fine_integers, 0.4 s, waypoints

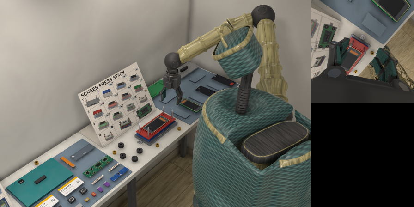R 612 -77 145, -1 0 -100, -83 -56 0, 76. Base. Camera -717 855 1306, 68 -43 -59, -52 -85 1
61182,-7680,14507,27734,-14746,-103,7584,0,0,0

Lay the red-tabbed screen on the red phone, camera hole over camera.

65230,-21663,12567,29822,-9663,3,7585,0,-1,1
